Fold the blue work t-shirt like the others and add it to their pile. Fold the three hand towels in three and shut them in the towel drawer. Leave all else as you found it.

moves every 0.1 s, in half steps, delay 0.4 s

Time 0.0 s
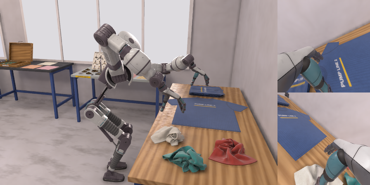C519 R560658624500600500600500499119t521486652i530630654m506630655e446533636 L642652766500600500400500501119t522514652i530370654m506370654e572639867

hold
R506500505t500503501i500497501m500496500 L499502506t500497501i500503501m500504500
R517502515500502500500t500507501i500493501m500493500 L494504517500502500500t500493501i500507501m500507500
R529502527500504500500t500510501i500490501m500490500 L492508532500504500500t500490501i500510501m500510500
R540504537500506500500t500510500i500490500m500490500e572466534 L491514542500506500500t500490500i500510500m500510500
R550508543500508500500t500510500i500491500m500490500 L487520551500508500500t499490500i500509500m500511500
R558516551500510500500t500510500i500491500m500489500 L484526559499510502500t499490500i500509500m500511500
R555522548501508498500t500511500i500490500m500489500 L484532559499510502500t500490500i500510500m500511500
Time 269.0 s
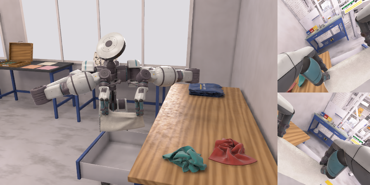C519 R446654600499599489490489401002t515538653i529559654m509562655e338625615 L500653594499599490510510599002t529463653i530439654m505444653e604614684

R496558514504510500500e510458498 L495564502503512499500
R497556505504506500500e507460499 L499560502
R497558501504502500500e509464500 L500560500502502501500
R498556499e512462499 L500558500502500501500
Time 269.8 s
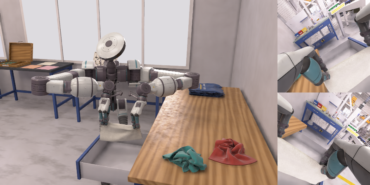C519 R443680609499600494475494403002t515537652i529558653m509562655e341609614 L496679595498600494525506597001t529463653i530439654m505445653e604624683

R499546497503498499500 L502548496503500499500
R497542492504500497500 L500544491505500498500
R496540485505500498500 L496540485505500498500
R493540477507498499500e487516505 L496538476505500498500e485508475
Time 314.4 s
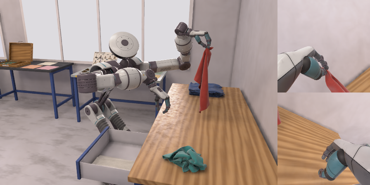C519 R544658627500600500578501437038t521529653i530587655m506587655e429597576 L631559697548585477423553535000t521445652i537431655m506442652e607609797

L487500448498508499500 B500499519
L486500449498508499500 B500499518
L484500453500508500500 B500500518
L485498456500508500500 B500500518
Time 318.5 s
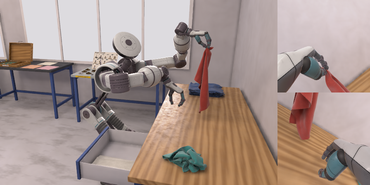C519 R571658657500600500591500459038t521529653i530587655m506587655e473597578 L631559697548585477423553535000t521445652i537431655m506442652e599605803

hold
hold
hold
hold
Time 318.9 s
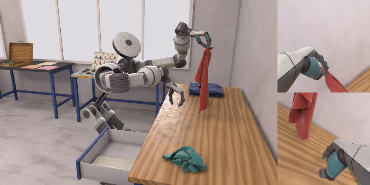C519 R571658657500600500591500459038t521529653i530587655m506587655e473597578 L631559697548585477423553535000t521445652i537431655m506442652e599605803

hold
hold
hold
hold
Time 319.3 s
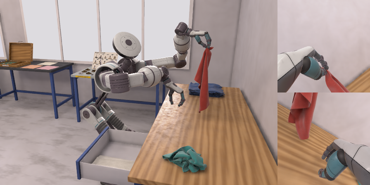C519 R571658657500600500591500459038t521529653i530587655m506587655e473597578 L631559697548585477423553535000t521445652i537431655m506442652e599605803

hold
hold
hold
R505490498504502497500 L505498498500498500500
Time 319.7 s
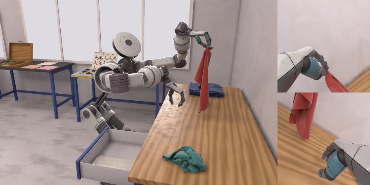C519 R571658657500600500591500459038t521529653i530587655m506587655e473597578 L631559697548585477423553535000t521445652i537431655m506442652e599605803

R513478495507504494500t500496500i500504500m500504500 L510496498
R522468490509504491500t500493500i500507500m500507500 L515494496500496500500
R531458490511506490500t500490500i500510500m500510500 L521494497500494500500
R538448489518508486500t500489500i500510500m500511500 L527492495500492500500i492523490
R543442489519510483500t500489500i500511500m500511500e484494497 L532492493500492500500
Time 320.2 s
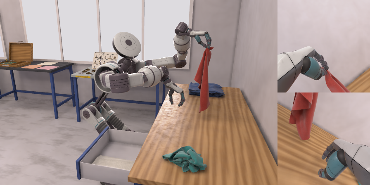C519 R572656657501600502591500458039t521528653i530587655m506587655e472597578 L632558697548585478423553535000t521445652i537431655m506442652e599604803

R544440487519512483500t500492500 L532490493500490500500
R545440488519512483500 L531490495501490498500
R544444490522510482500 L531490495501490498500m501507496
R544446490522510482500 L529490494498492499500
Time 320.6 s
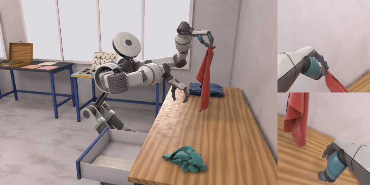C519 R580646655510599512588497453063t521517653i530599655m506600655e469597577 L637557696549585480421553531000t521445652i536432655m506442652e599603800

R544448492520510481500e496502498 L529490494498492499500
R545450494520510481500e502500501 L529492496501490498500
R544452496520512481500e504504500 L526492497501490498500
R544458496520512481500e508504502 L524490496501490498500
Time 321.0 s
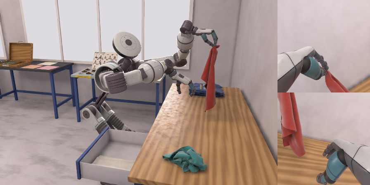C519 R590633653524594526583493445074t521511653i530605655m506605655e468598577 L644555695550585484419553525000t521445652i536432655m507442652e599600796

R544460496519512483500 L525492494500490500500
R543460498519510483500 L525492494498490499500
R543462498520510481500 L524494496498492499500
R544468501522512482500 L524494496501492498500e497482488
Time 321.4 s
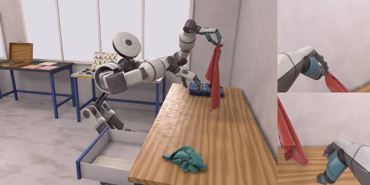C519 R600622652539585536578491437074t521511653i530605655m506605655e469598577 L651553694551585487417553520000t521445652i536432655m507441652e599597792

R544468505522512482500 L521492497501492498500
R545472512520512481500 L519492498500492500500
R547474522520512481500 L520494496500494500500
R551476533520510481500e546512515 L520494496501494498500
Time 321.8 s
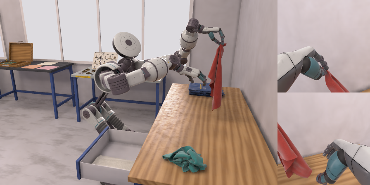C519 R611613652553572545571491430074t521511653i530605655m506605655e473600578 L656551693552585491416553514000t521445652i536432655m507441652e598595789

R553478542520510481500e556508522 L519496498500494500500
R552478549519512483500 L519494498498494499500
R548480549518510484500 L516492499
R541486548516508485500 L512496499501496498500
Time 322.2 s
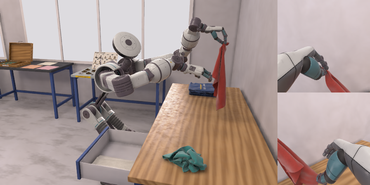C519 R621606655565557550564494423074t521511653i530605655m506605655e482602580 L660550692552585494416553510000t521445652i536432655m507441652e597592785

R535490538513508486500e552518526 L508496497500496500500
R528492531511508490500e539512520 L506496496500496500500
R519496525508506493500e530510516 L505498498
R514498518505504494500e521506512
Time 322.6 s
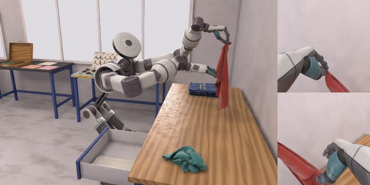C519 R633601666575541552558497418074t521511653i530605655m506605655e495606586 L664549692553585496415553506000t521445652i536432655m507441652e597591783

R508498511e514504509 L502500501
hold
hold
hold
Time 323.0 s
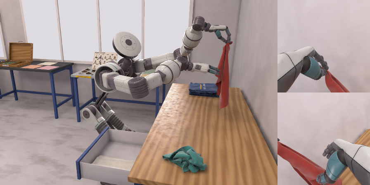C519 R639599672580532551554500416074t521511653i530605655m506605655e502608590 L666548691553585497415553504000t521445652i536432655m507441652e597590782

hold
hold
hold
hold
